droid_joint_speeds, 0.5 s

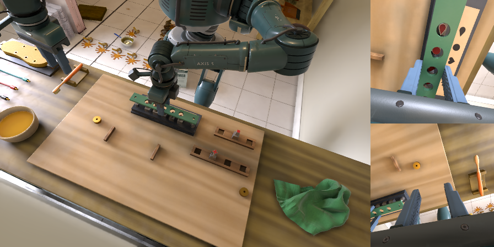R joints 109 26 -94 71 -75 99 -135, 543 -150 1085, 0 0 -100, 0 -100 0, 40. L joints 104 32 -107 106 98 -78 -12, 426 103 937, 0 1 -100, -99 -11 0, 34. Torso joints 372. Base. Camera 774 316 1486, -50 -19 -84, -46 88 8

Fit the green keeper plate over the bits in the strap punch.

[0.00, 0.00, 0.00, 0.00, 0.00, 0.00, 0.00, 0.63, -0.04, 0.01, -0.02, 0.00, -0.05, 0.04, 0.01, 0.76, 0.000, 0.000, 0.000, 0.000]
